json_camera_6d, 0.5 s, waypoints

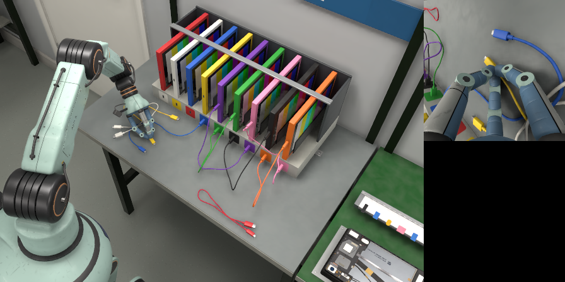R -226 -24 1528, 40 90 16, -36 -1 93, 0, tips 0 -5 149, 6 4 148, -5 4 149. Base. Camera 1205, -1 -62 -79
{"arm": {"position": [-0.226, -0.024, 1.528], "rotation": [-0.840, 0.433, -0.326, -0.365, -0.005, 0.931], "gripper": 0.000, "thumb": [0.000, -0.005, 0.149], "index": [0.006, 0.004, 0.148], "middle": [-0.005, 0.004, 0.149]}, "base": [0.000, 0.000, 0.000]}

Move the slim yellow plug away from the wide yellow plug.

{"arm": {"position": [-0.226, -0.025, 1.528], "rotation": [-0.832, 0.440, -0.339, -0.377, 0.001, 0.926], "gripper": 0.008, "thumb": [0.000, -0.017, 0.148], "index": [0.013, 0.007, 0.146], "middle": [-0.012, 0.007, 0.147]}, "base": [0.000, 0.000, 0.000]}
